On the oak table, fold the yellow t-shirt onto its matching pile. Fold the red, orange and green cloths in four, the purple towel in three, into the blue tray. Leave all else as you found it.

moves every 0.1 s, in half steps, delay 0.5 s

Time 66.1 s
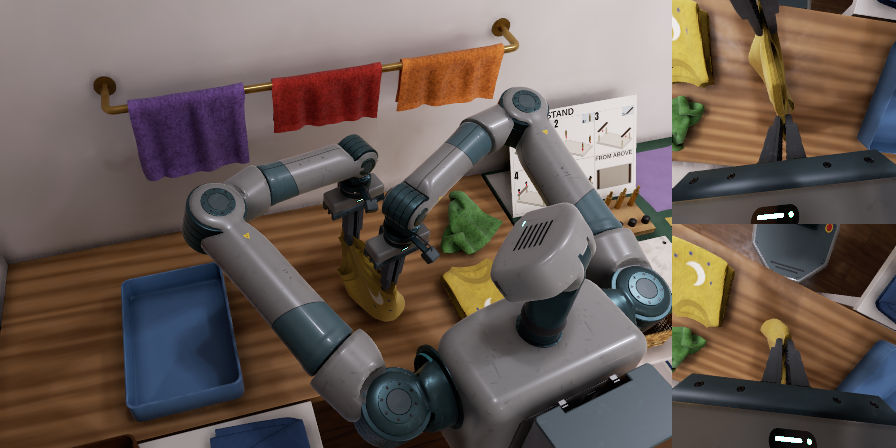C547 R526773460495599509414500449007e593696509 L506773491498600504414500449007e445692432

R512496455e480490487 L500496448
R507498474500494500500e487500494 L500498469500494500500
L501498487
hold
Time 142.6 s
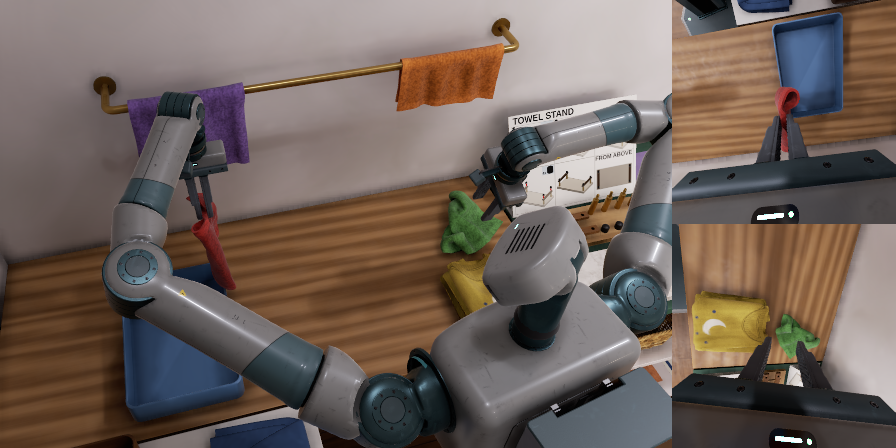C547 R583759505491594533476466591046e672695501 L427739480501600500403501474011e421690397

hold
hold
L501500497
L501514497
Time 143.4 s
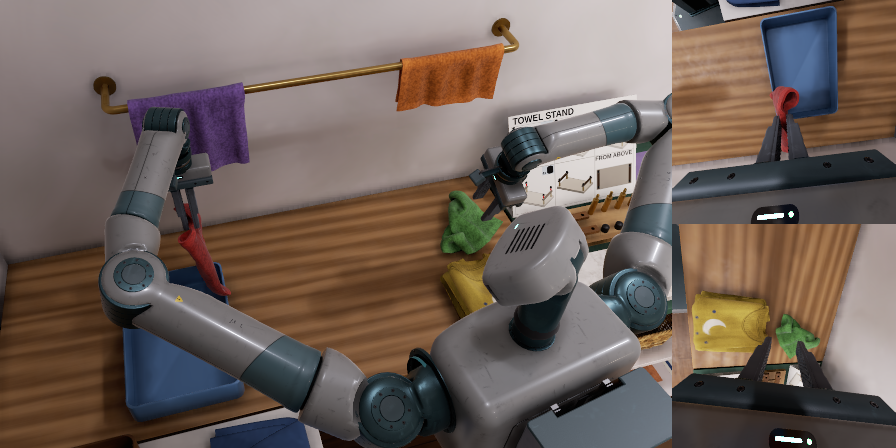C547 R583759505491594533476466591046e672695501 L419747480500600500403500474011e420693395

L495550496
L490546495
L483544492
L476542492
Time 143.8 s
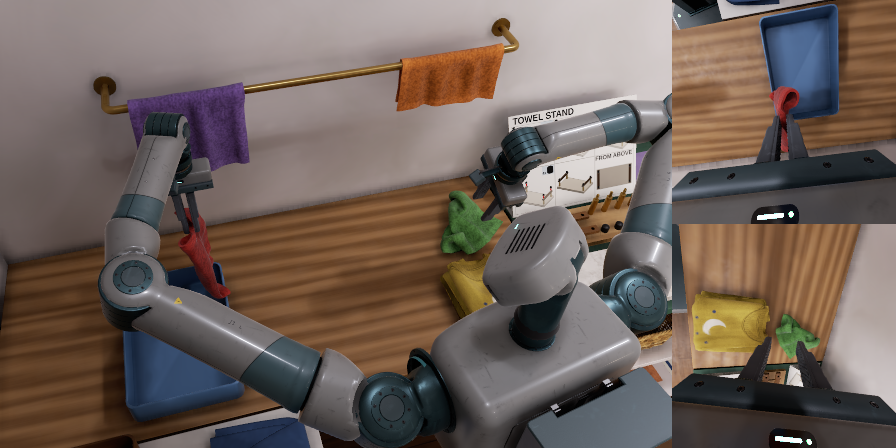C547 R583759505491594533476466591046e672695501 L418751479500600500403500474011e419695395

L472540489e495516496
L469538489
L466536488
L466536488
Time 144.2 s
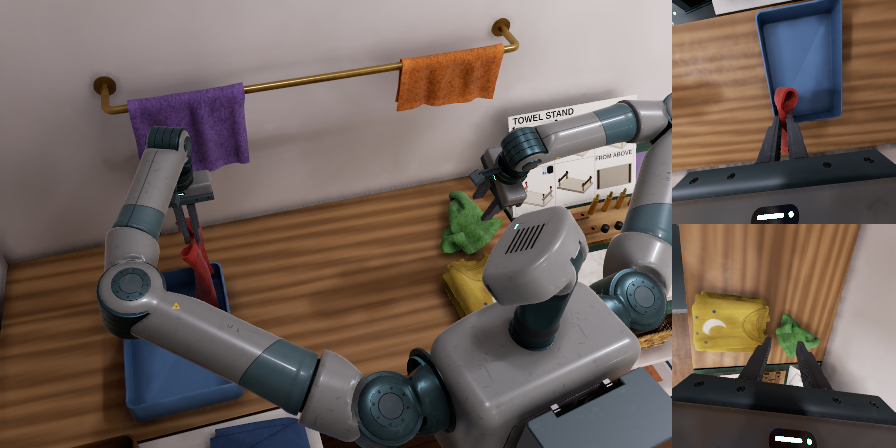C547 R583759505491594533476466591046e672695501 L418758479500600500403500474011e418699394

L466538488
L466536488
L465534489501500502500
L462532489
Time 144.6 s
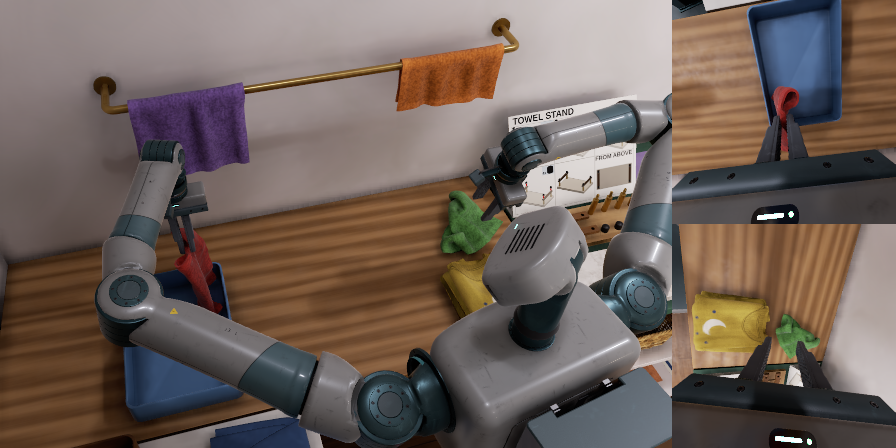C547 R583759505491594533476466591046e672695501 L413766478500600500403500474011e416702393

L461532487
L461530487
L461530487
L461530487
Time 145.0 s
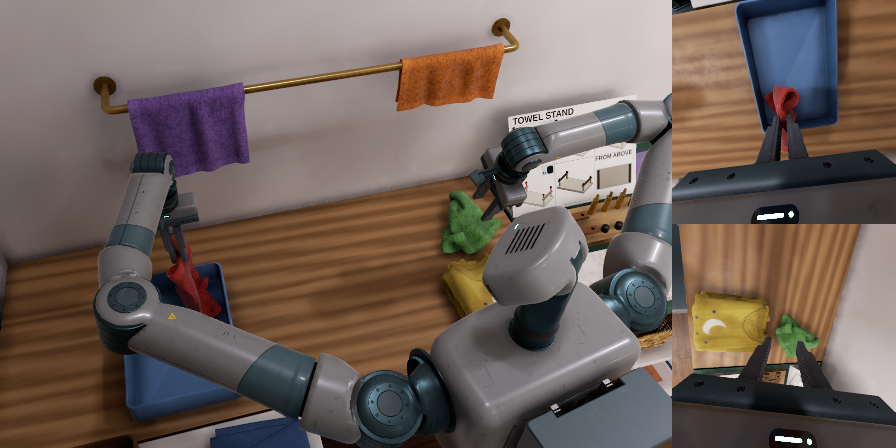C547 R583759505491594533476466591046e672695501 L407772476501600500403500474011e415706391

L461532487
L461530487
L462530489
L462530489e501514509
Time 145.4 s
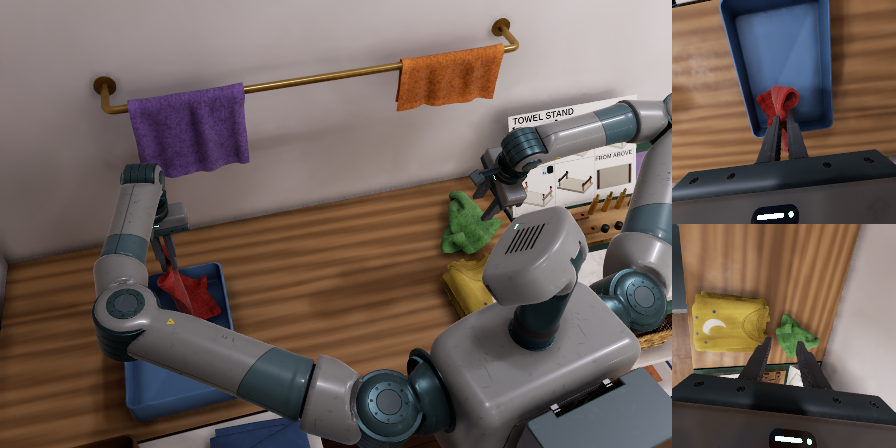C547 R583759505491594533476466591046e672695501 L401777475500600500403500474011e414709390

L460530490e502512511
L461530487
L461530487
L461530487
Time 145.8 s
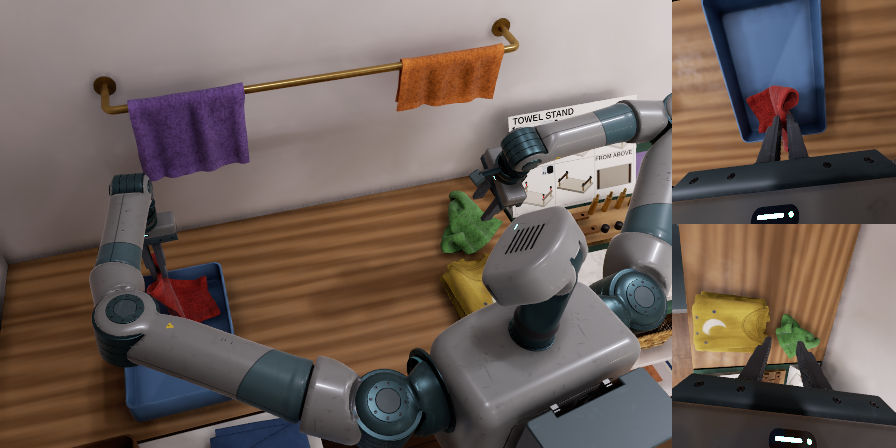C547 R583759505491594533476466591046e672695501 L395783473500600500403500474011e414712389

L462528489
L473520491
hold
hold
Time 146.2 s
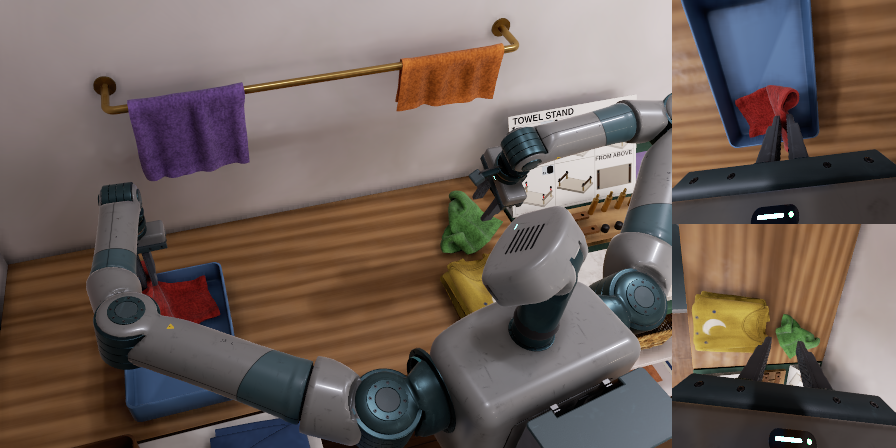C547 R583759505491594533476466591046e672695501 L388788471500600500403500474011e414714390

hold
hold
hold
hold
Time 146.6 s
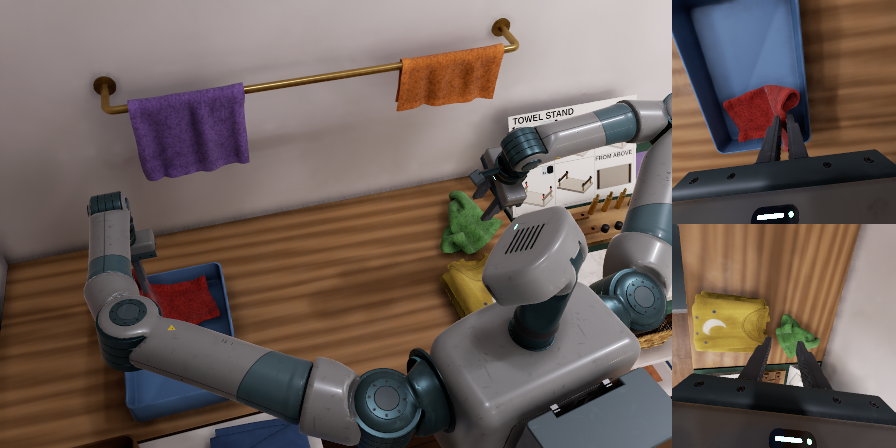C547 R583759505491594533476466591046e672695501 L382793470500600500403500474011e414717391

hold
L503496501
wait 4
L500494488
L497492481
L493492474
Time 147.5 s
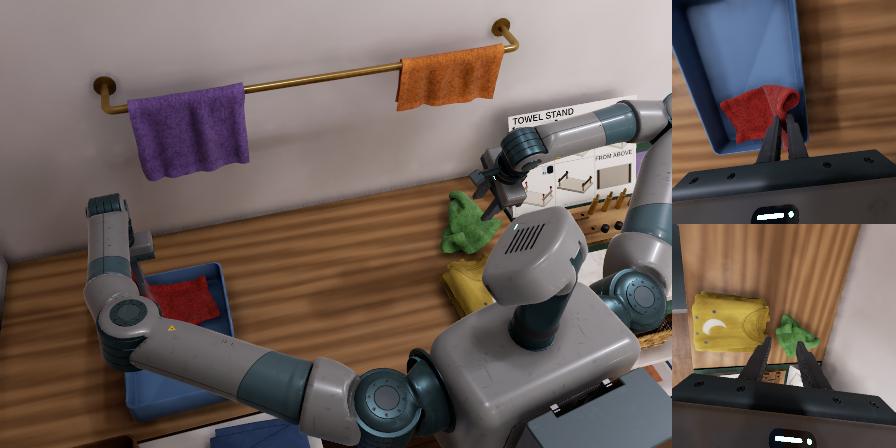C547 R583759505491594533476466591046e672695501 L381794470500600500403500474011e414717391

L491492470
L488492470
L486494471
L486494474
L483496477
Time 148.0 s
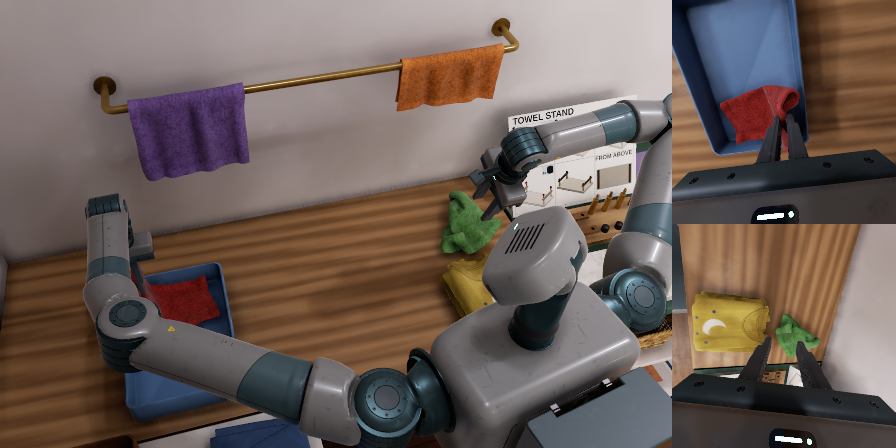C547 R583759505491594533476466591046e672695501 L381793469500600500403500474011e413717389

L487496482
hold
hold
hold
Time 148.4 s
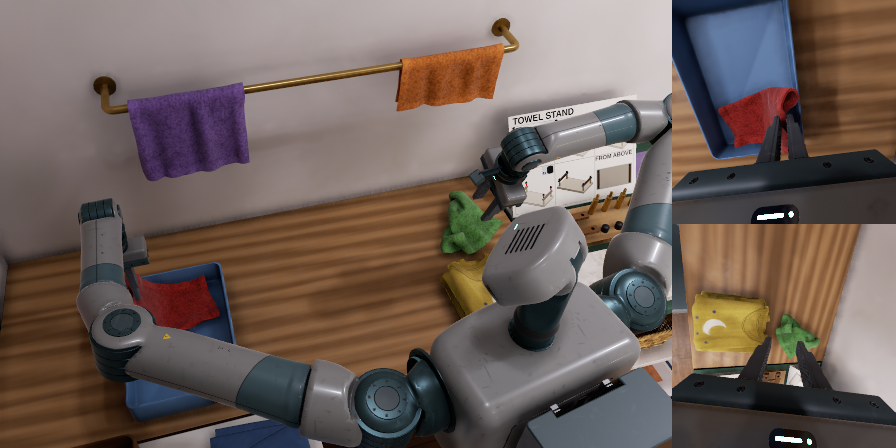C547 R583759505491594533476466591046e672695501 L379792464500600501403500474011e412717385

hold
L515502505499498503500
L526504512499494506500
L537508517497492507500e505492516
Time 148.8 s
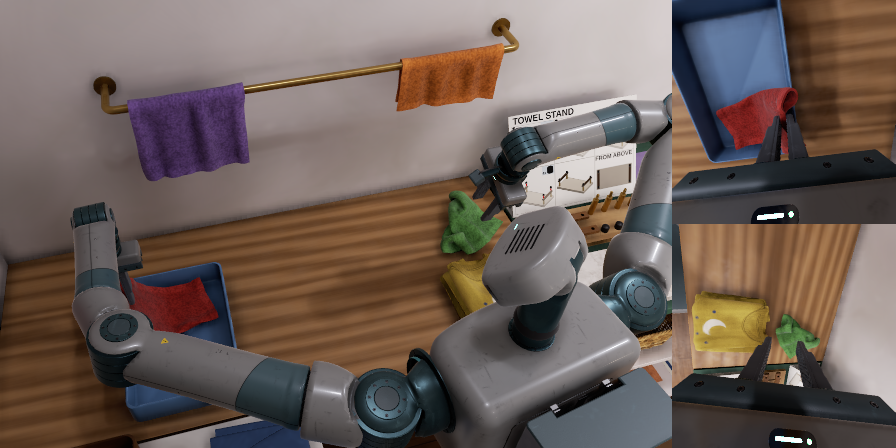C547 R583759505491594533476466591046e672695501 L376792462500600500403500474011e412717384

L539508520496492509500
L539510520496492509500
L538512519496492512500
L536512520495492515500
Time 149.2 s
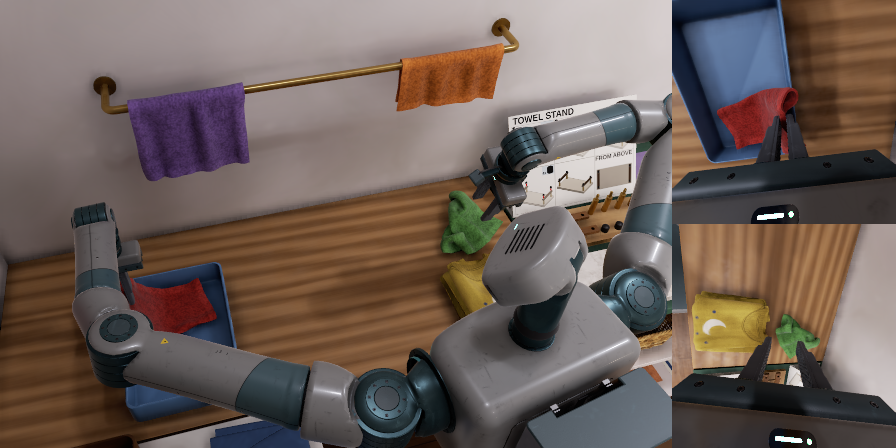C547 R583759505491594533476466591046e672695501 L377792462499600500404499474011e412717384

L536514520495492515500
L536514520494492516500
L535514518494492516500
L535516518494494516500
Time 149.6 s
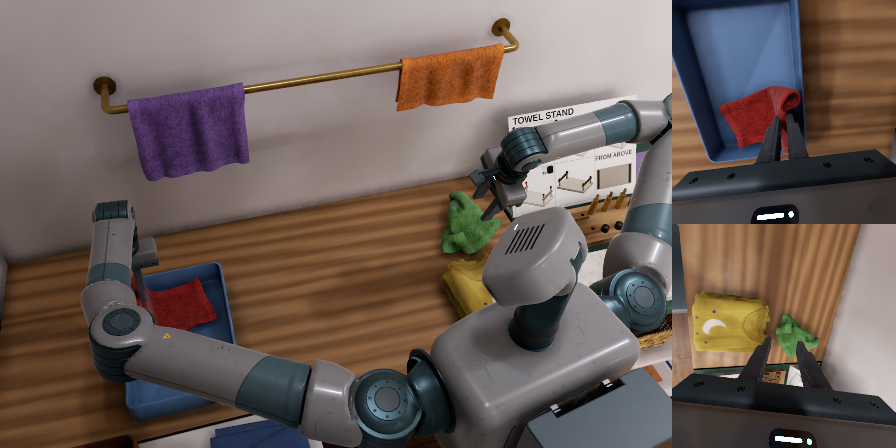C547 R583759505491594533476466591046e672695501 L383794465494600498405494470011e412716385

L535518518494494516500
L532520517494494516500
L531522516494496516500
L531524516494496516500
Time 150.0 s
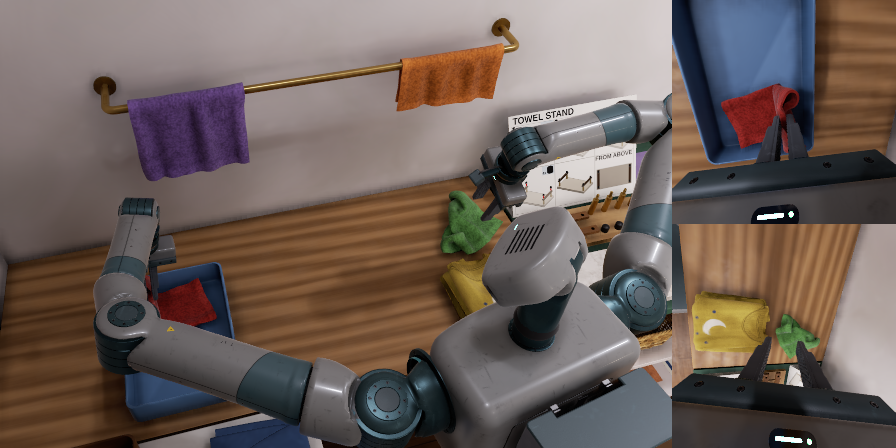C547 R583759505491594533476466591046e672695501 L388797468487599495407486466011e413716389

L531524516494496516500
L531524516495496518500
L531524516494496516500
L531524516494496516500e524508553
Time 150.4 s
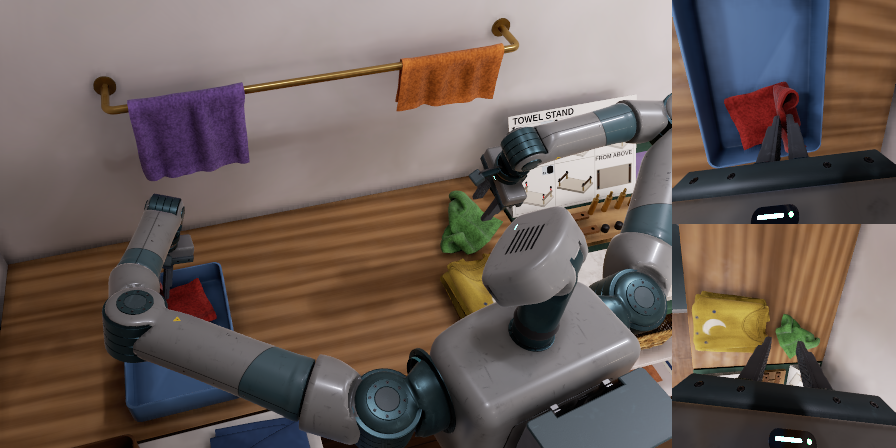C547 R583759505491594533476466591046e672695501 L393800471478597490410476463011e415716394

L531524516494496516500e526510557
L528526515494496516500e527512554
L527528513494498516500e528516556
L525530513494498516500
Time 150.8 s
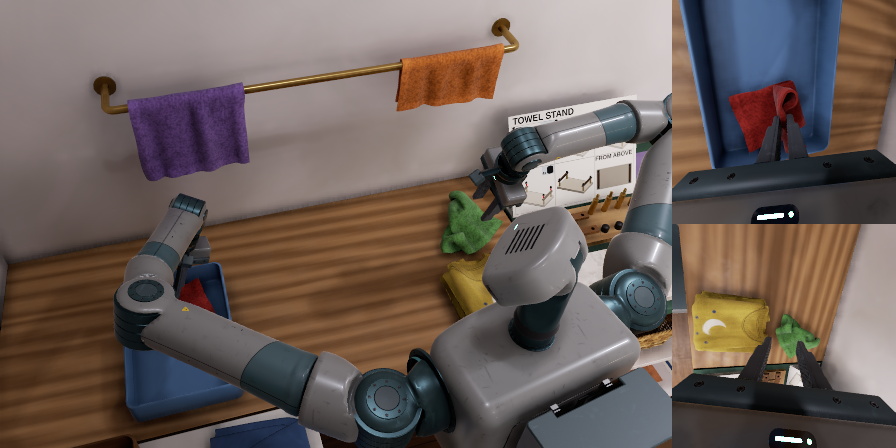C547 R583759505491594533476466591046e672695501 L398805474469594486414466462011e417717400

L525530513494498516500
L526530514494498516500
L523528514494498516500
L518520510
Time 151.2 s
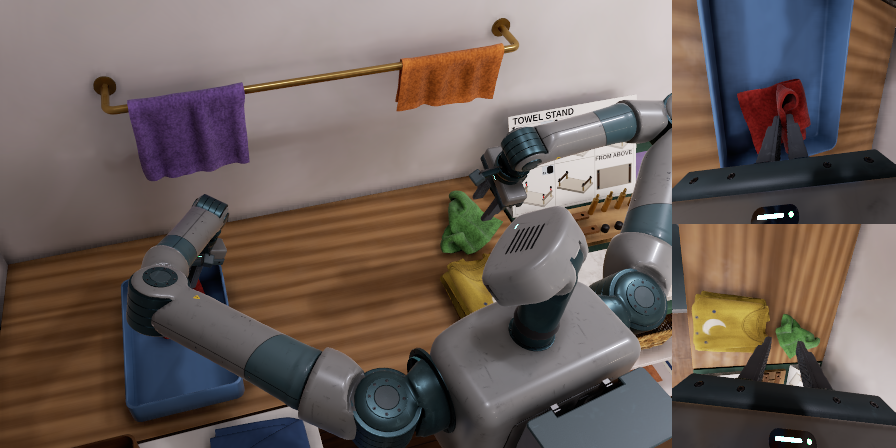C547 R583759505491594533476466591046e672695501 L403809477462591482418458462011e421718408

hold
L504502500
hold
hold
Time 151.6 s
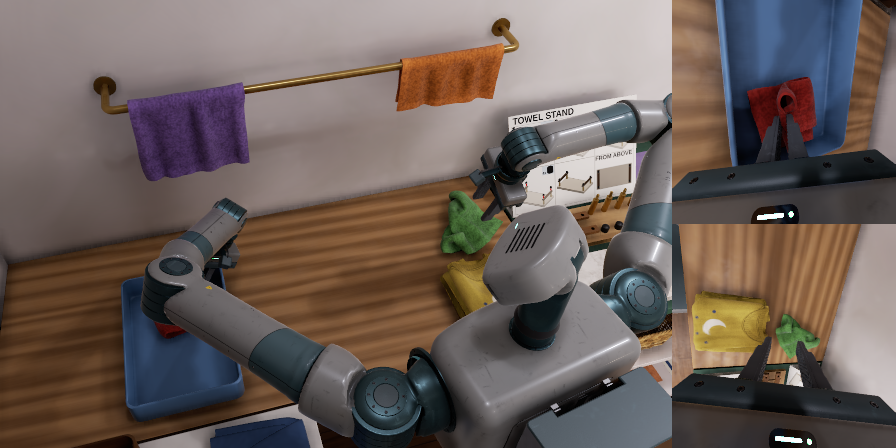C547 R583759505491594533476466591046e672694501 L406814479454586478422449463011e425721416

hold
hold
hold
L497494495500500500519
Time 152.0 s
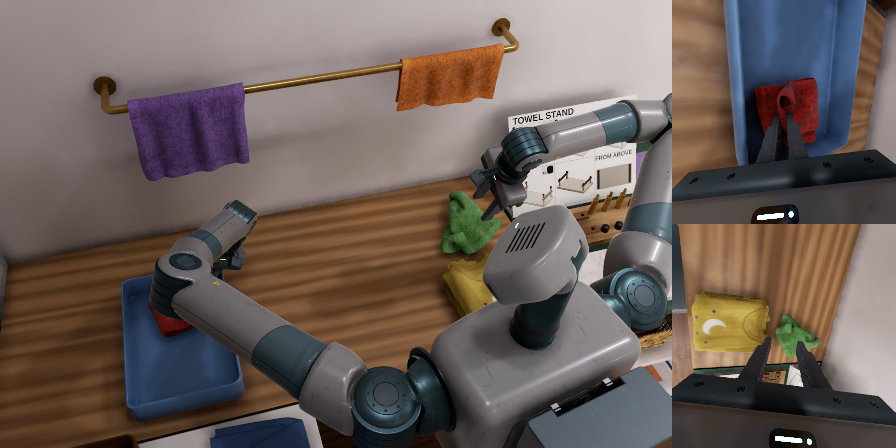C547 R583759505491594533476466591046e672694501 L408816480451584476425446463011e428723420

L494492494
L492492495
L495494496
hold
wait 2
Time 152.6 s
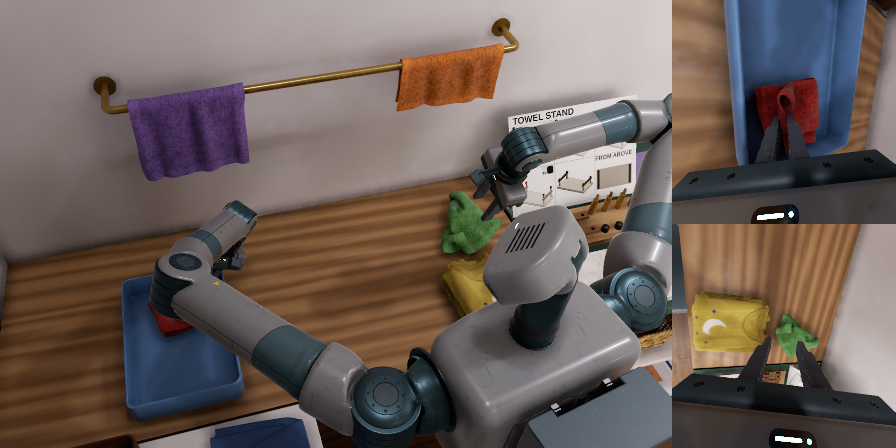C547 R583759505491594533476466591046e672694501 L408816480451584476424446463026e428723420

hold
hold
hold
L501498497
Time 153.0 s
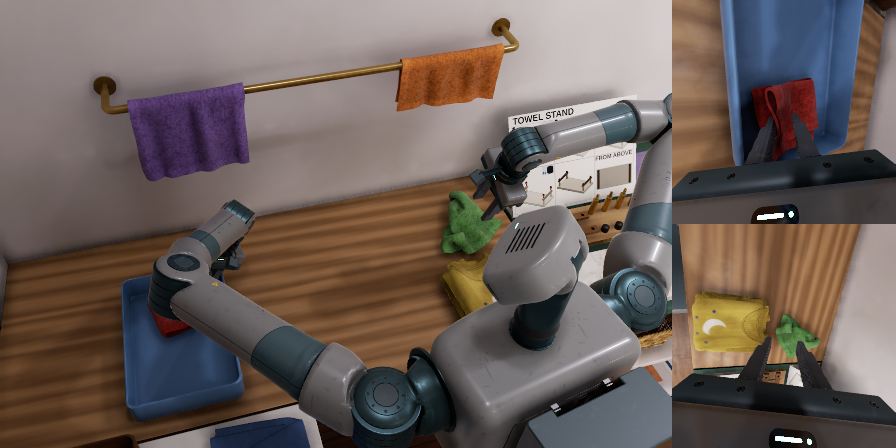C547 R583759505491594533476466591046e672694501 L407815480451584476424446463030e427723419

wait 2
L507498500504500491500
L515498505510500482500
L519498507513500473500
L521498508515500472500
L524498511516500469500
L525498510516500469500
L526498512516500469500
L526498512516500469500e484504470
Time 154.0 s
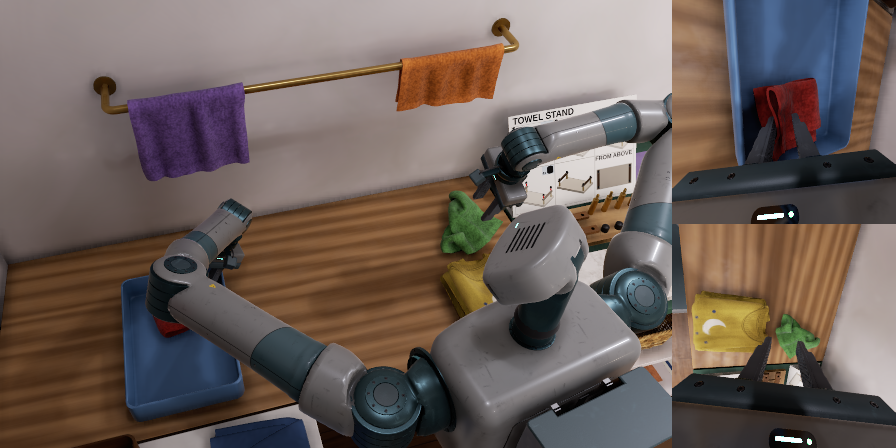C547 R583759505491594533476466591046e672694501 L408815480456587478422451462030e426723418

L527496509516500469500
L524488508514500470500
L519470504513502475500
L512452500510502482500
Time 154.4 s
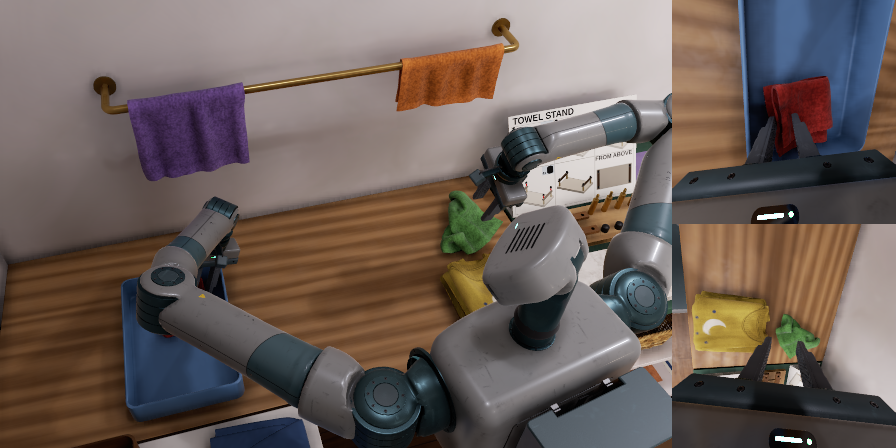C547 R583759505491594533476466591046e672694501 L412815482471595486415468459030e423723412

L507436496506506487500
L501430490504508491500
L498430485503510493500
L497430481503512493500
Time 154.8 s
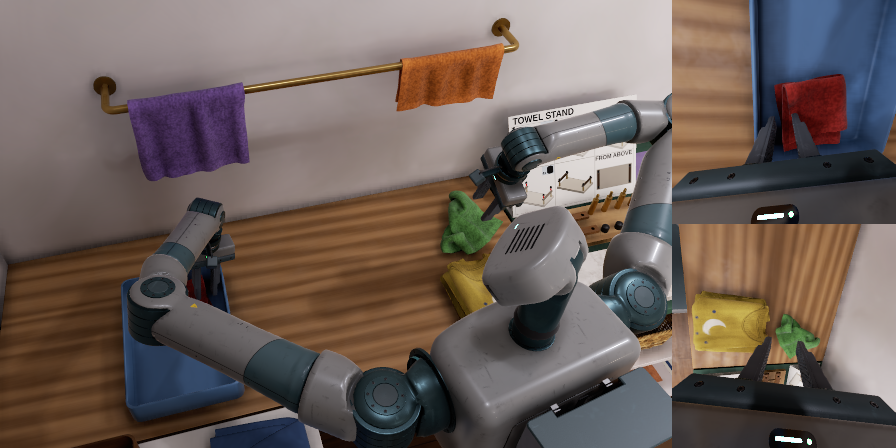C547 R583759505491594533476466591046e672695501 L416815484488599494411486457030e420724407

L497430476501512494500e491470475
L496430474501514494500e492468477
L496428474501514497500
L496430474501514497500
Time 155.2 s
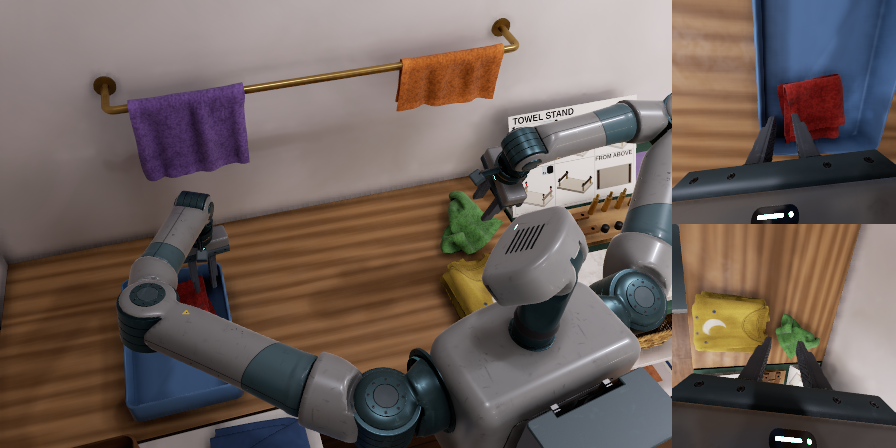C547 R583759505491594533476466591046e672695501 L416805483495600498409494460030e418721402

L497430476501514497500
L497432476501512494500
L499450484
hold
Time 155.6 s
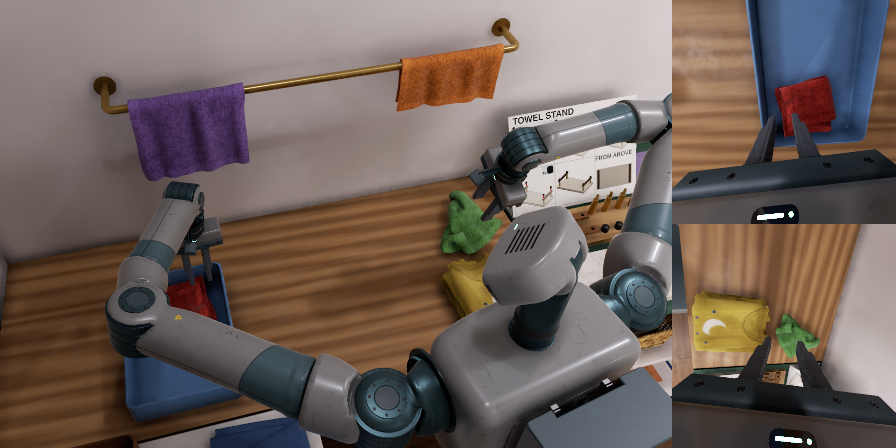C547 R583759505491594533476466591046e672695501 L416795480498600499406498466030e416716396

L500488496500502500500
L501496497
hold
hold
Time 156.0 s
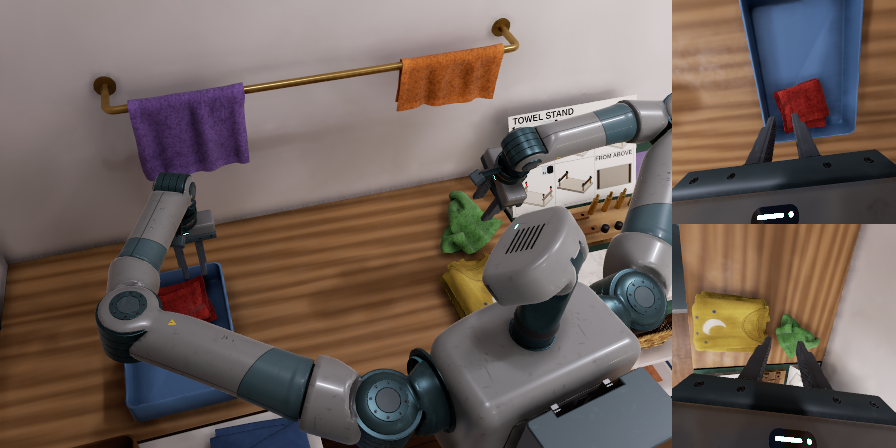C547 R583759505491594533476466591046e672695501 L415784477500600500404500473030e414712392

hold
R502490499e497488499 L502490499e503490508
R502478499e497474499 L502476499e503476508
R502460499e496458500 L502458499e503458508
R501444497e497446502 L502442496e502446506
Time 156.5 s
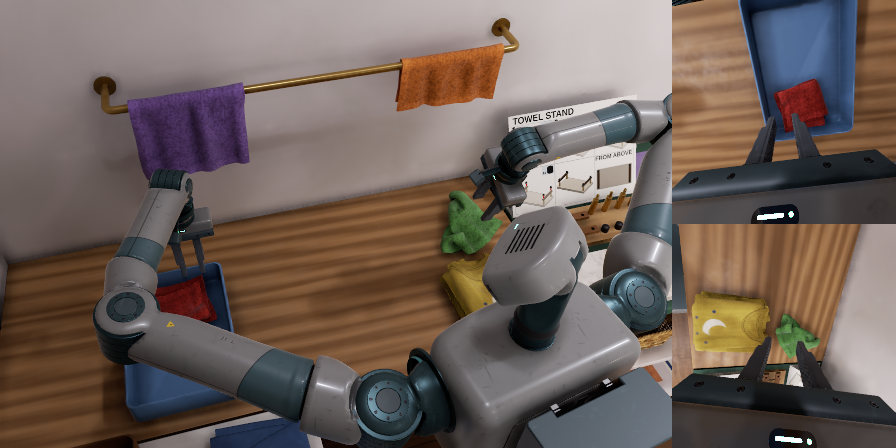C547 R583759505491594533476466591046e672695501 L415782476500600500403500474030e414711390

R501430497e497438499 L502428496e502438506
R501428497e497438499 L502428496e503438508
R502434499e498442501 L502434499e503442508
R502436499e498442501 L502438499e503442508
R502438499e497442502 L502438499e503442508
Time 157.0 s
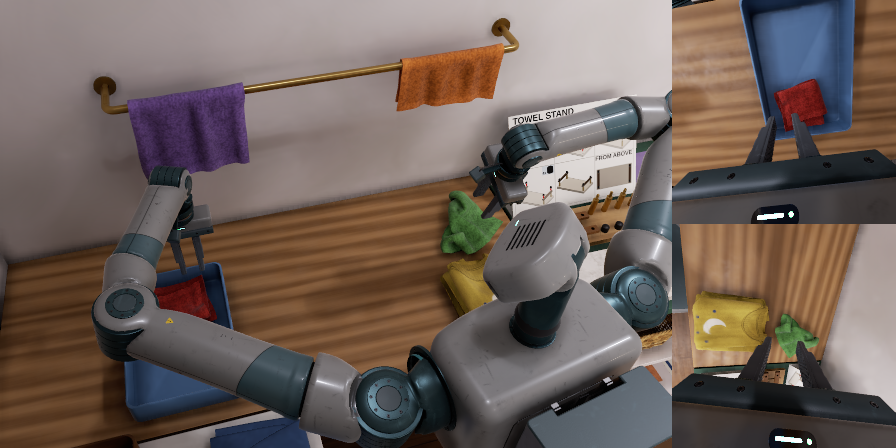C547 R583757505491594533476466591046e672691501 L415780476500600500403500474030e414708390

R503440498e497442502 L502438499e503442508
R503440498e497442502 L501438497e503442508
R502440496e497442502 L501440497e503442508
R501448497e496446505 L501448497e503446508
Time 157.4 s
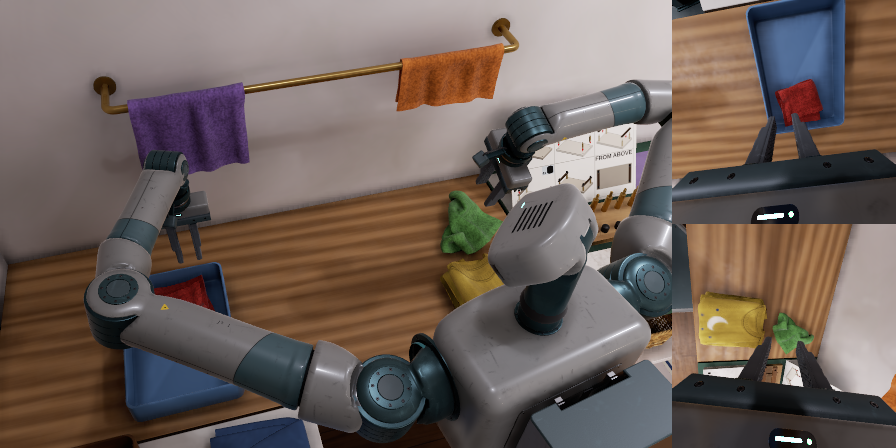C547 R582746505491594533476466591046e672681501 L415768476500600500403500474030e414698390

R501462497e496458505 L502462499e503456508
L502478499e502476506
hold
hold
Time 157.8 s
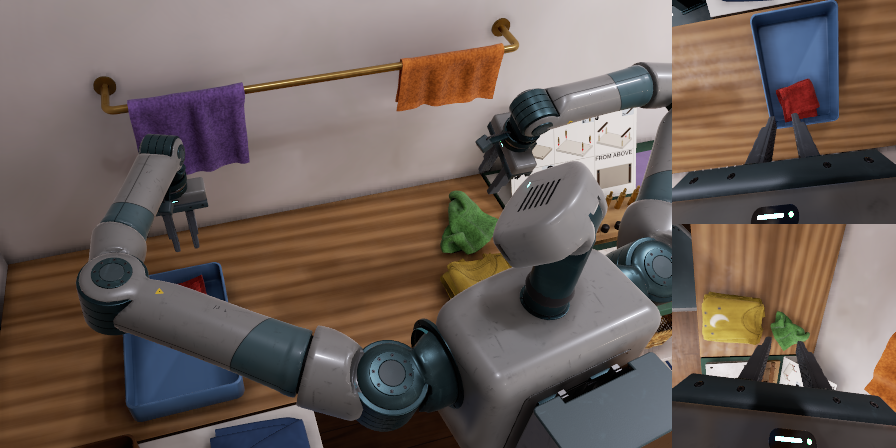C547 R583736505491594533476466591046e672672501 L415759476500600500403500474030e414688390

hold
R509484511 L539476509503510501516
R516472521503502501500 L575456521507520503500
R522462531 L605442531508528505500
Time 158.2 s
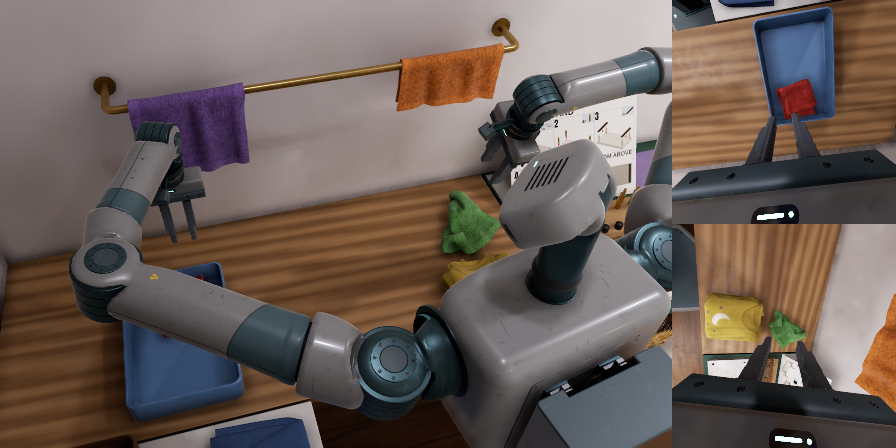C547 R583730505491594533476466591046e672664501 L414752476500600500403500474030e414681390

R527460535 L617436535509530506500e518466536
R528460537503500501500 L621434537509530504500e521462541
R525460536504500500500 L619434538509530504500
R524458534506500501500 L618436537509530504500
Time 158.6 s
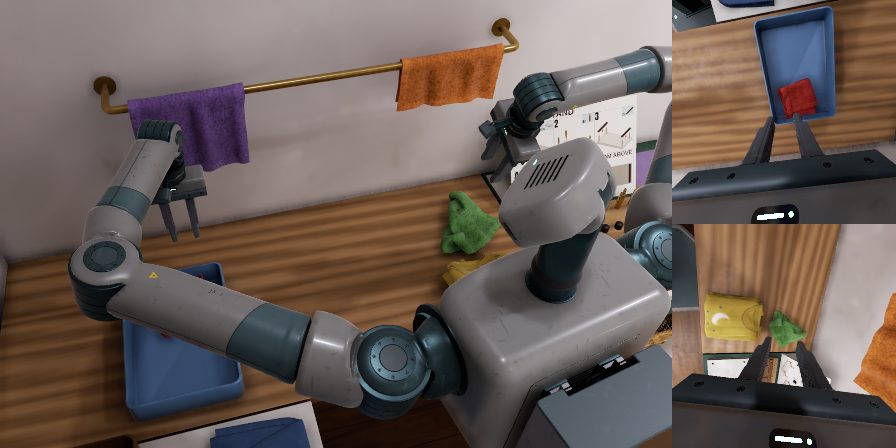C547 R583728506491594533476466591046e672664501 L417751477500600501403500476046e414680390

R522458536 L617436535509532504500
R520458535506500501500 L618434537509534506500
R519460533 L616432538510536508500e540456560
R515460531 L616430541509538511500e547450563
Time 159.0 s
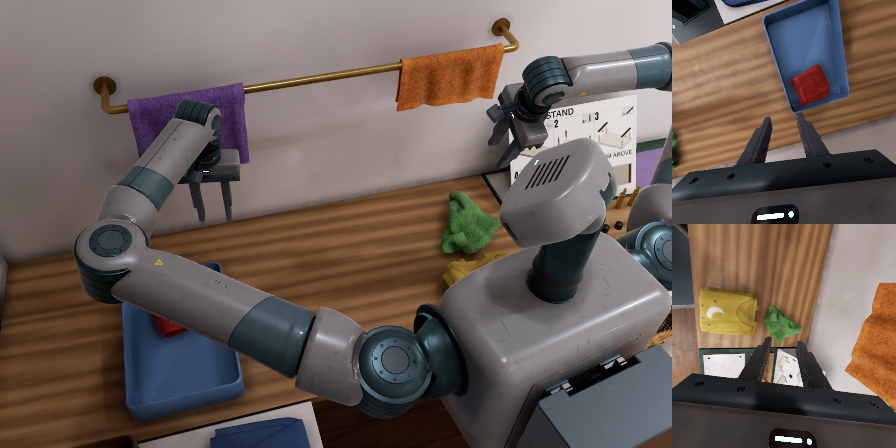C547 R587723512491594534476465590046e677664498 L435741483497600506400498492046e416675394

R512458530504500500500 L614430542509540511500
R512458530506500501500 L614432542509540511500
R512458530 L612432543509540511500
R512460530506500501500e505490492 L612430543509540511500
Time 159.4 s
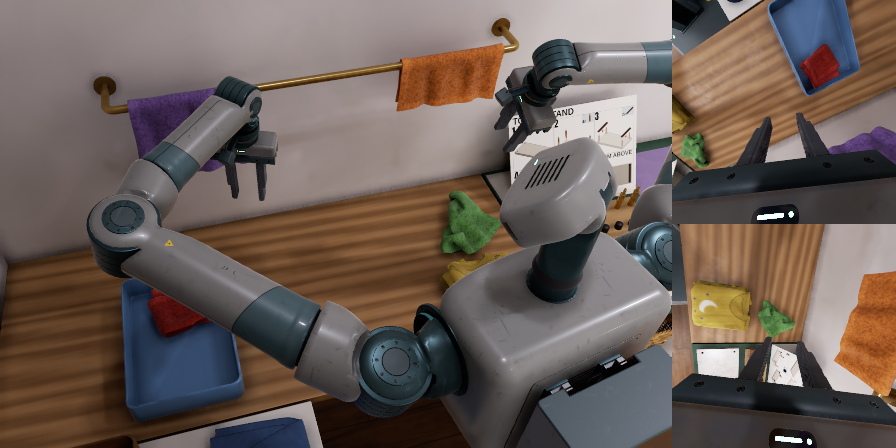C547 R590716518490593536476462590046e681664496 L453731489496599512401495510046e421670402

R512460530 L614430542509540511500
R512460530506500501500 L614430542509540511500e569454560
R510458531 L614430542510540512500e575452559
R509458530506500501500 L614430542510540512500e579454557
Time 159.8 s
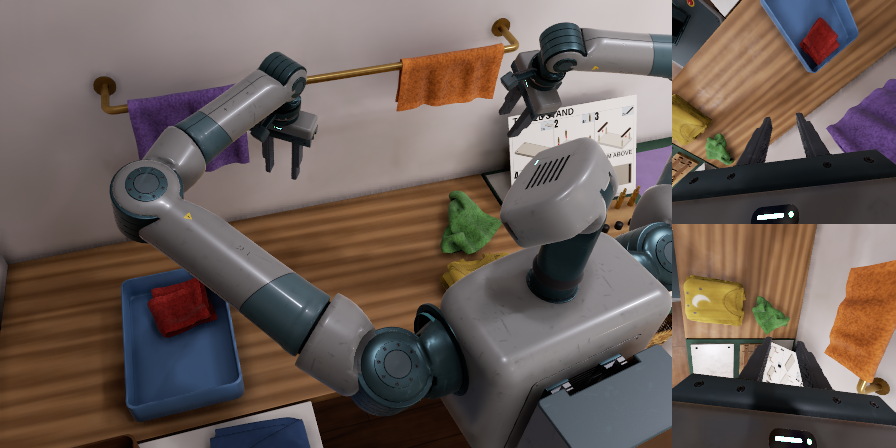C547 R592710523490592538476461589046e682663494 L471720496493598518406487531046e428662412

R509458530 L614432542510540512500e580458556
R509458532 L612434545510540512500e585462555
R508456535504502500500 L610436551510540512500e590466557
R507454541506500501500 L608440562510540515500e597470557
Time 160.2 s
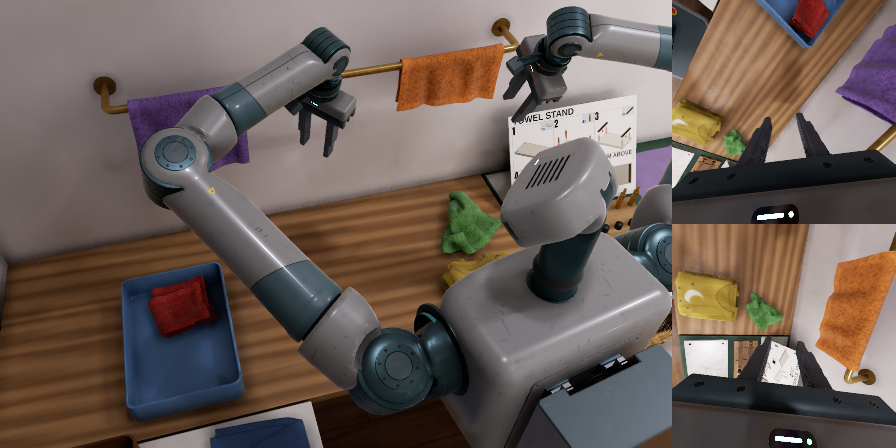C547 R594704528489591540477459588046e684661493 L489709503491597524416480550046e438655422

R504452544 L605446569509540518500e606474559
R502450548506500501500 L604450574510540520500e610480558
R502450551 L605450576511542521500e614482553
R502450551 L603450577511542521500e616486549
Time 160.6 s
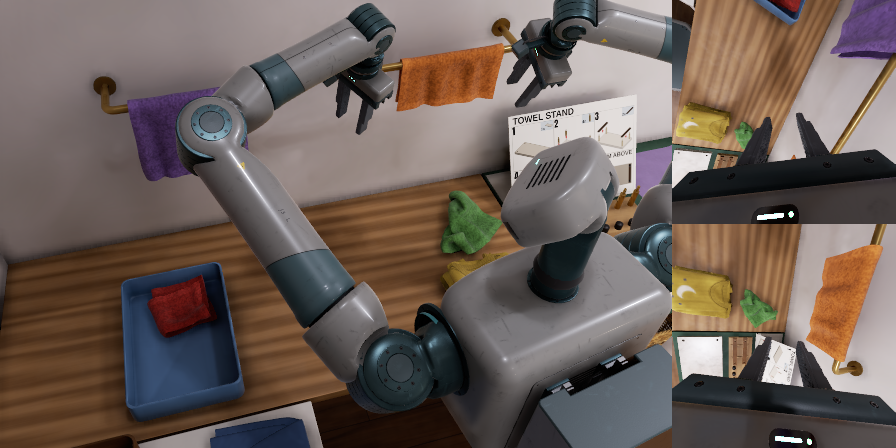C547 R596698533489590541477457587046e684660492 L505700510490595530428472564046e451647431

R501452554504500500500 L598452580510540520500e619490546
R494464570506500501500 L578468590508532516500
R487482588 L556484604507524512500
R480500607506500501500 L533502619508516509500
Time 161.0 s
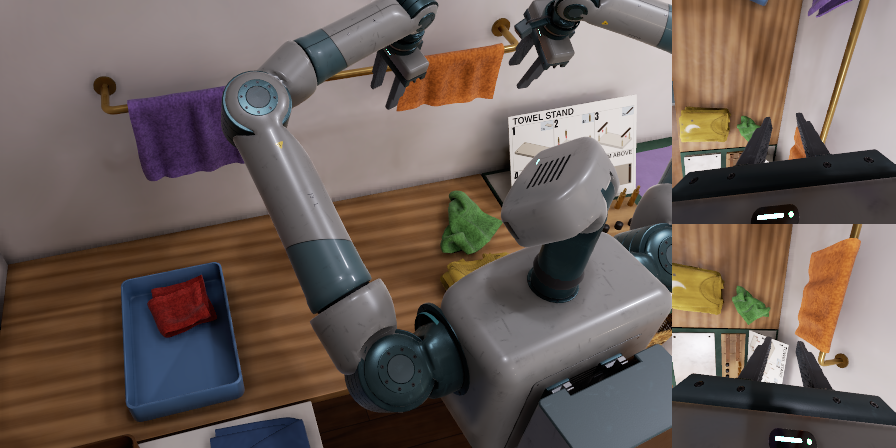C547 R597691541488589543477455586046e683658492 L525690522489592537450462578046e467642439

R476510612 L516512622506510506500
R480510584 L506514591505506504500
R489506547
L498500515
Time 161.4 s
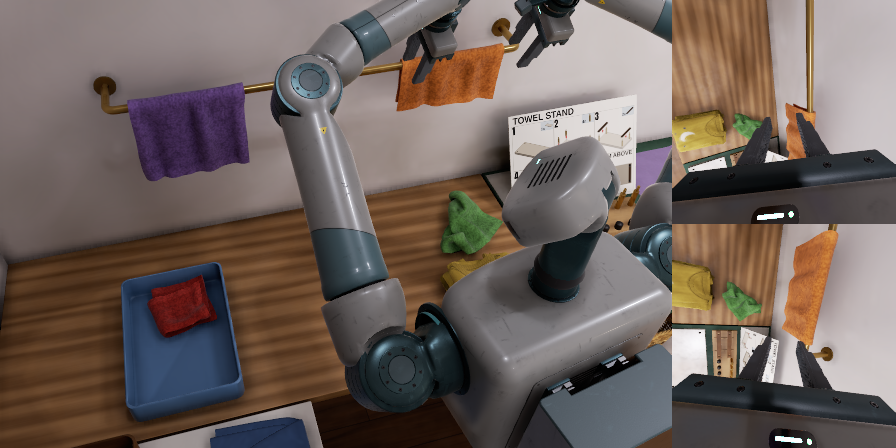C547 R597684550488589545477454586046e679656494 L538684534488590543469456584046e486640447

hold
hold
hold
hold
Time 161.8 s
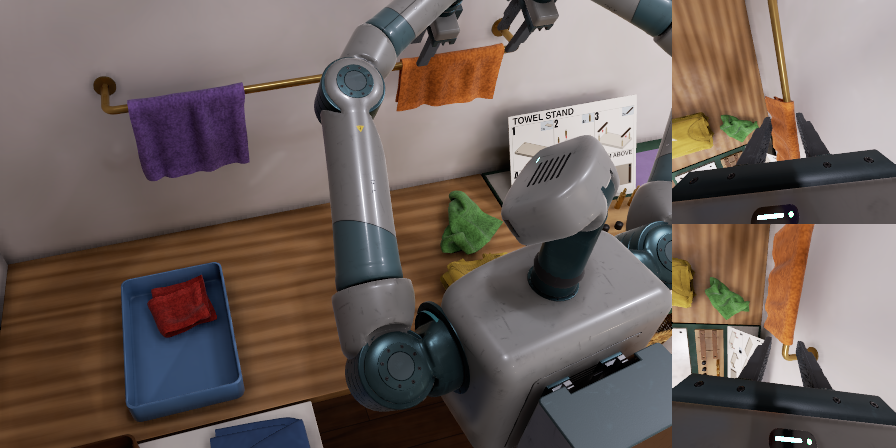C547 R594685567488588546477453585046e672656498 L543685553488588545477453585046e503646454

hold
R497498499 L498500497
L497498495
L497498495
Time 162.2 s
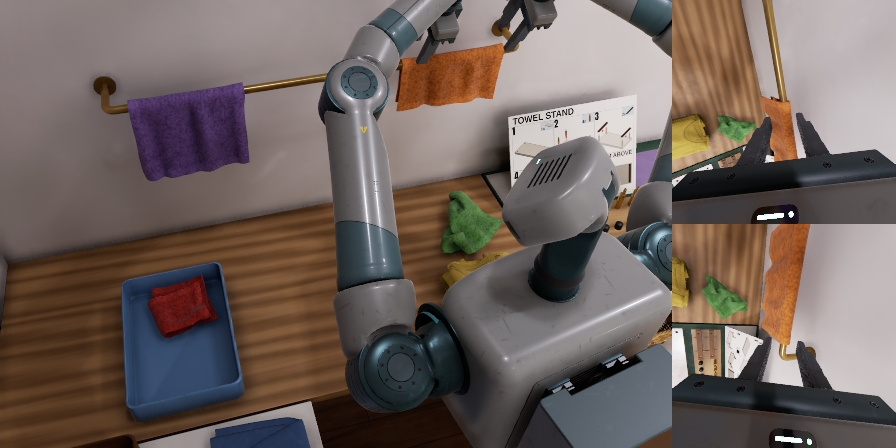C547 R594685569488587547477452585046e671657499 L543685555487588547478452585046e504647455

hold
hold
hold
R497516507 L495516508
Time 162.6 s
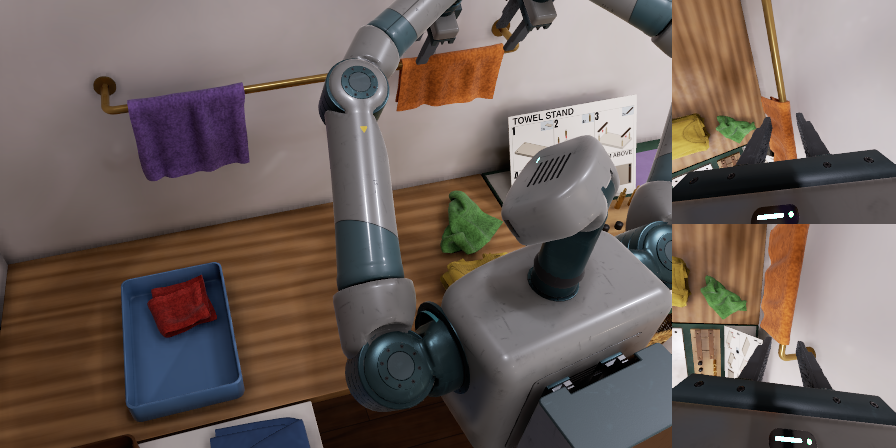C547 R594686569488588547478452585046e671657499 L543686555487588546478452585046e504647455

R494534516 L492534517
R490548525 L489548524
R488554529e489518512 L488554529
R488556529 L488556529e518538517
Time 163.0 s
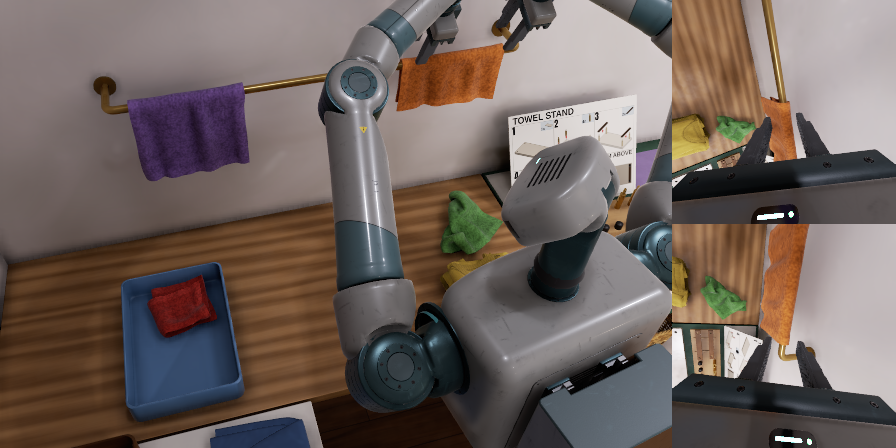C547 R593686569488588547478452585046e671657499 L543686555487588547478452585046e504647455

R488550526 L488552526
R492534517 L492536517
R495518508
hold
